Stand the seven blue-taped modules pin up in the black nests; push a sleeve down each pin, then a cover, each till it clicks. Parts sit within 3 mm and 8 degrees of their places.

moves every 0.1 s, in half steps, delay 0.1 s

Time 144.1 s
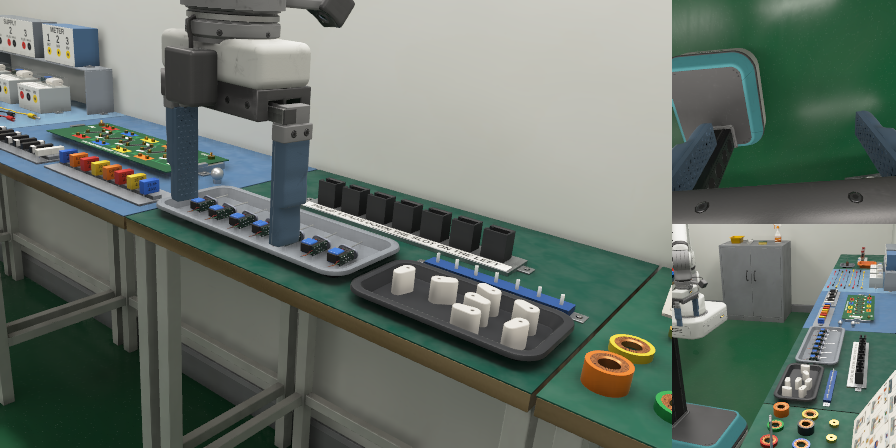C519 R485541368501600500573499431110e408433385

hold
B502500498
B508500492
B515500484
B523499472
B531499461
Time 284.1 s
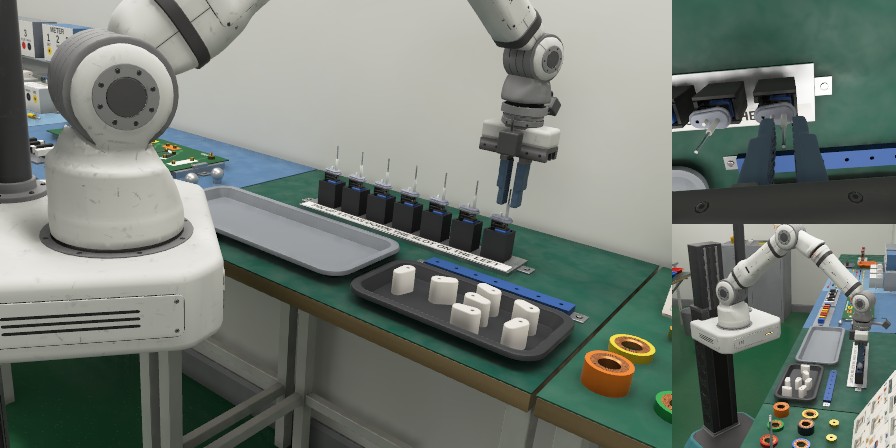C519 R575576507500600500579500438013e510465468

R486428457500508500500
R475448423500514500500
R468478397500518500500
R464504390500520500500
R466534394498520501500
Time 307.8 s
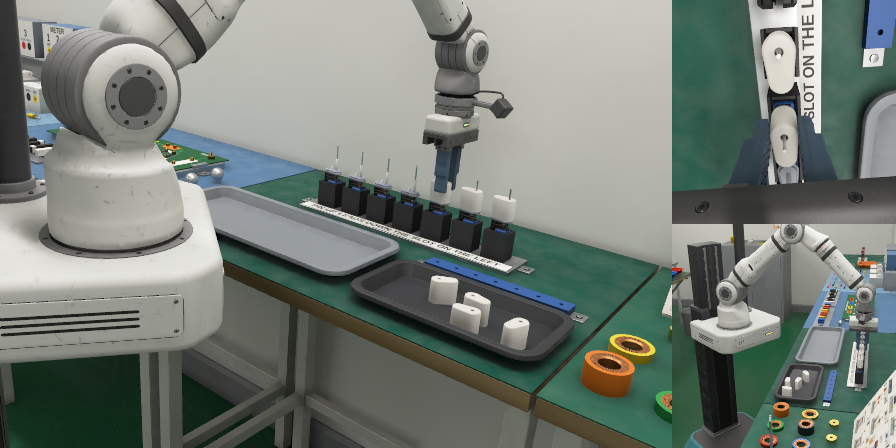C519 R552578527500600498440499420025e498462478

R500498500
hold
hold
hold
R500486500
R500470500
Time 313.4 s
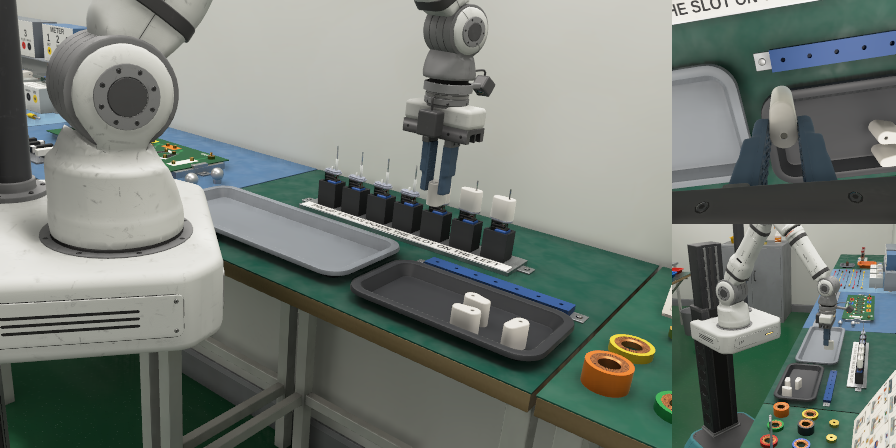C519 R542568493500600500580500440020e488443457

R495472593501402502500
R498476594501402502500
R498484594500400500500
R495490593502400499500
R494496591502404499500
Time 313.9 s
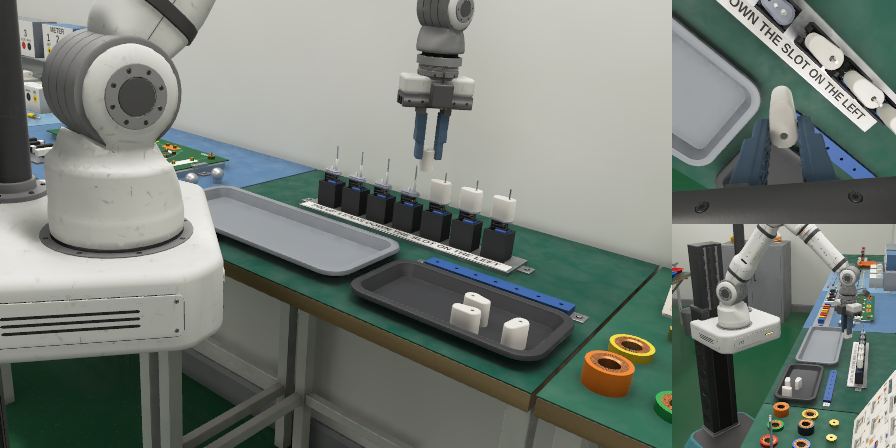C519 R541561517500600500597500522020e486447467

R496502586503410501500
R500508564502432499500
R499514537500458500500
R499510514500482500500
hold
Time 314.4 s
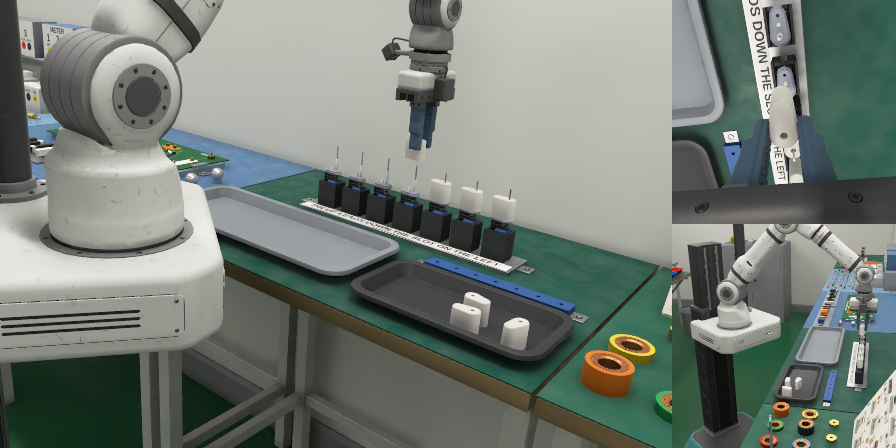C519 R540562535501600500563500578020e488453477

hold
hold
hold
R502514499500498500500
R502528499
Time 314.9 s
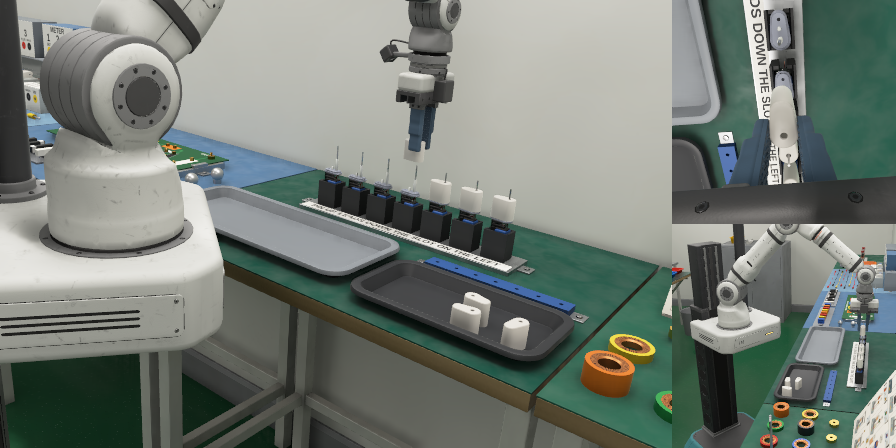C519 R540563536501600500561500579020e488454477

R503544501
R503546501
R500542500
R499534498
R500528500
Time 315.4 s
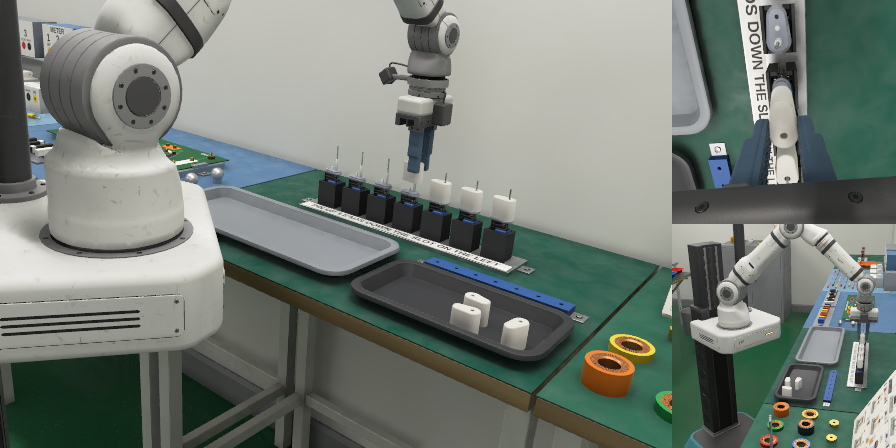C519 R541573536500600500560500580020e491458480

R500524500
R500522500
R500520500
R499514498
hold
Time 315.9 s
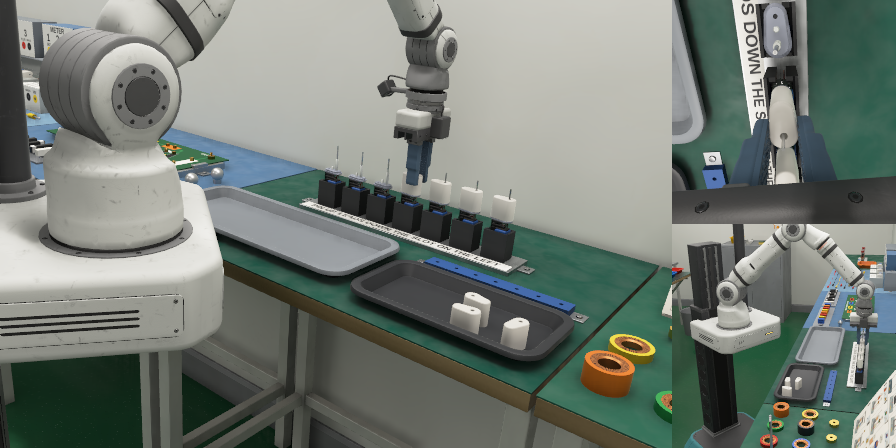C519 R541578536501600500560499580020e493461482

hold
R500508500
R500504500500500500510
hold
R500502500
hold
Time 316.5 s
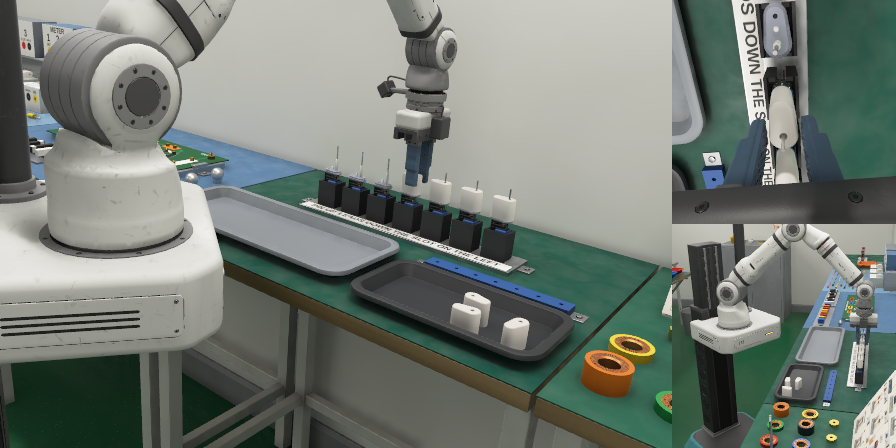C519 R541579536501600500560499580030e493461482

hold
hold
R500482500
R499460498
R500426496
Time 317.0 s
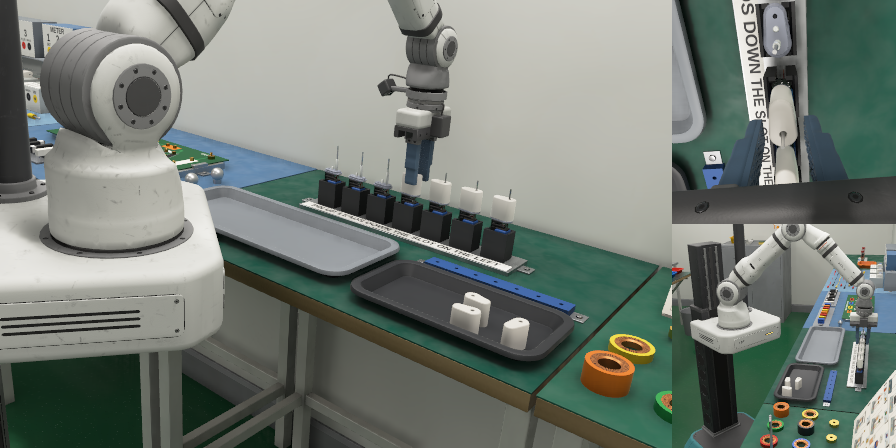C519 R541576536501600500560499580030e492460482

R500408487
R504422452500498500500
R508452414
R513480389499498503500
R514494382501496502500
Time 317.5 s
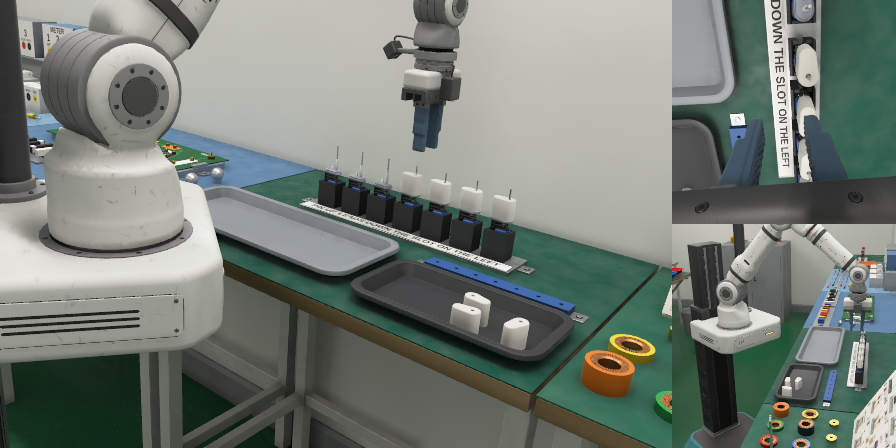C519 R542560524501600501560499580030e487450472

R513502380500496500500
R512506378
R513514380498498501500
R512524382498496501500
R514534386
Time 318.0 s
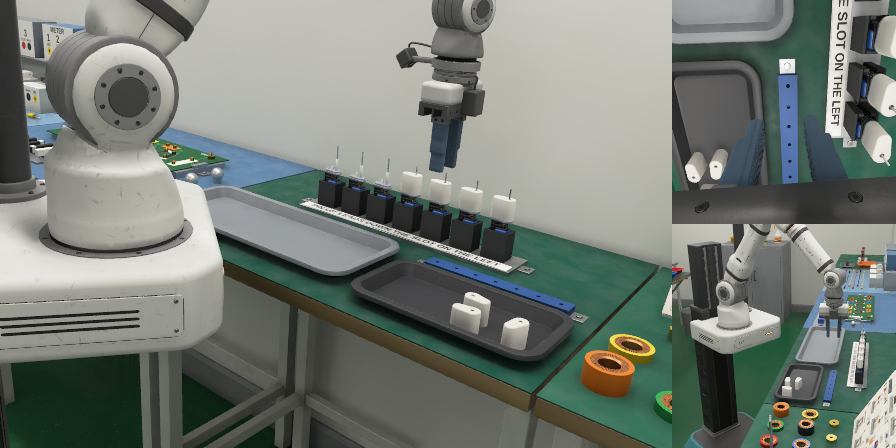C519 R545562493500600501557499582030e486442456

R512540387
R511548390500498500500
R510554392500496500500
R511558394
R511558397497498499500
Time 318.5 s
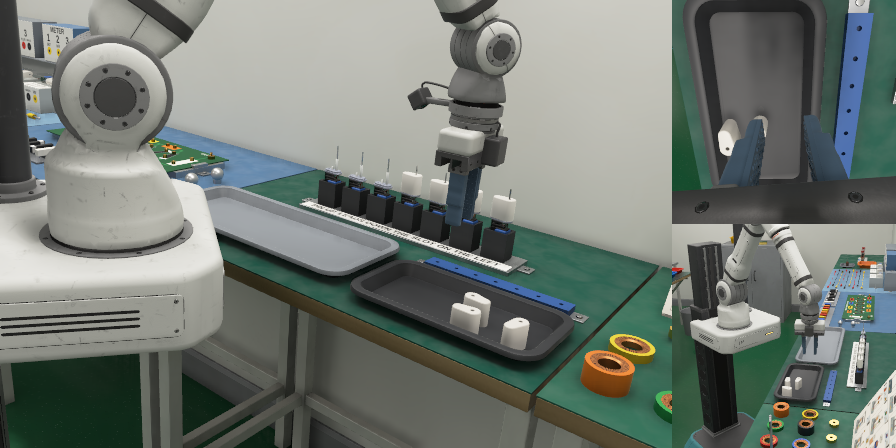C519 R549573465500600501555499583030e492443446

R510558400497498499500
R509558407
R508548430500498500500
R505536459
R502518483
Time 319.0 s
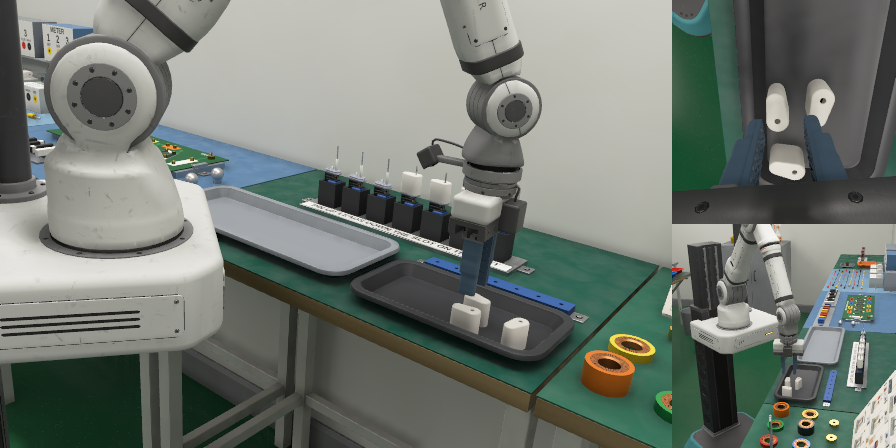C519 R551587443500600501554499584030e503448436

hold
hold
hold
R500512500
R501522497
R501530497
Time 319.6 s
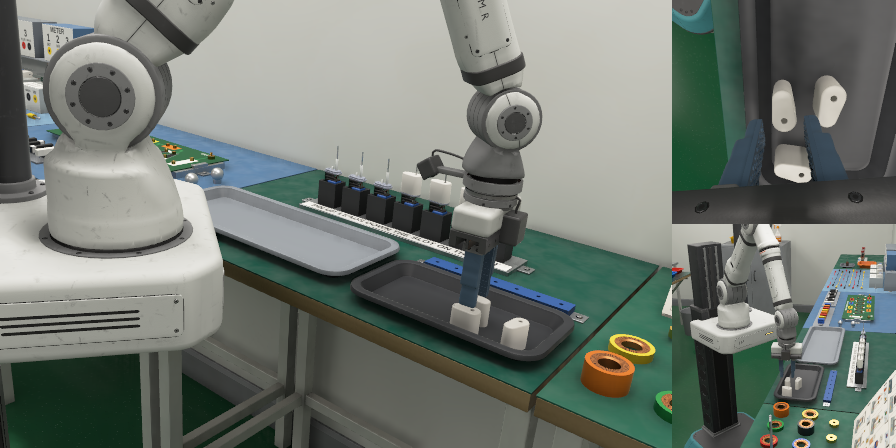C519 R551590442500600500554500584030e505450436

R502530499
R500526500
R500518500
hold
R498502501
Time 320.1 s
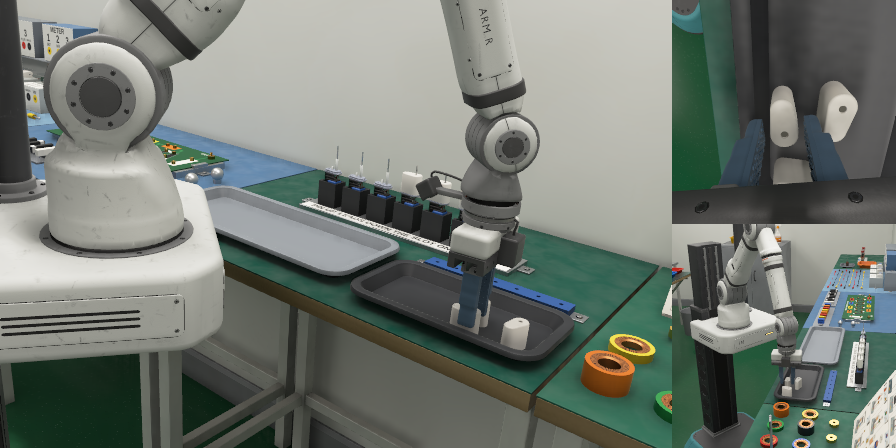C519 R551596442500600500554500584030e510454436

hold
R500500500500500500484
hold
hold
R500500500
hold
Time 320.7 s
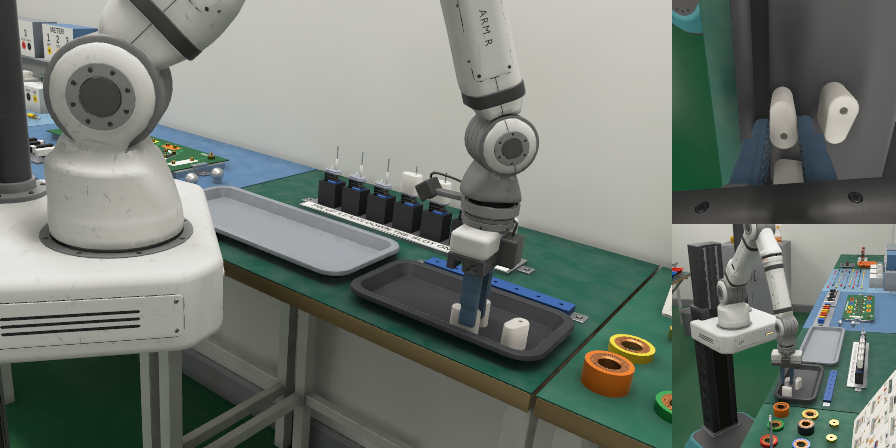C519 R551597442500600500554500584020e511454436

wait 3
R500488500
R500472500
R499444503
R497424511
R489416540
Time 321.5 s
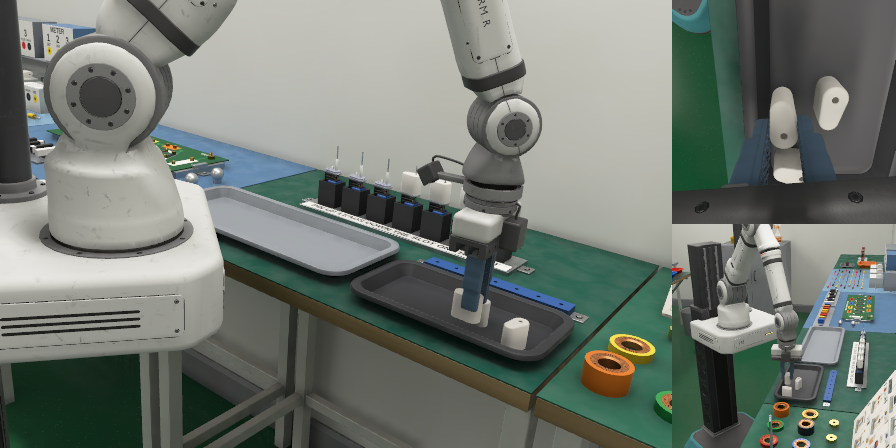C519 R551589442500600500554500584020e507451436

R484424572500502500500
R479440597
R478452607500502500500
R474462612501502502500
R473468614501504502500
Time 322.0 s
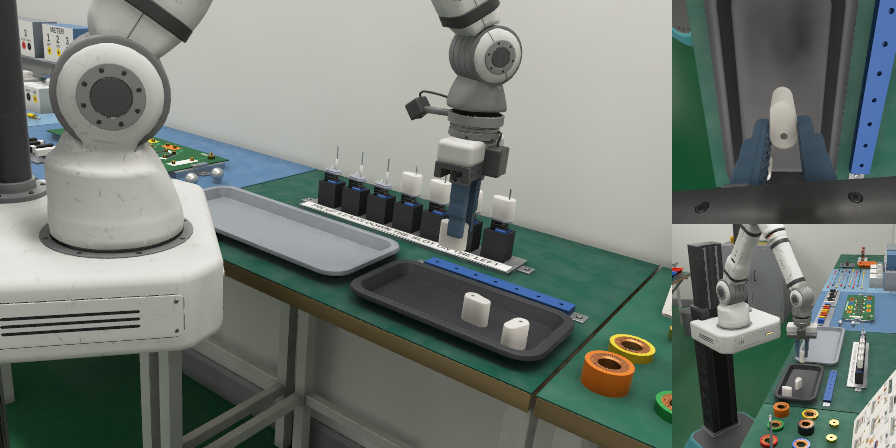C519 R547573463500600500555500584020e492442443

R475472615
R476474617
R476476617500502500500
R474476616500504500500
R474476616
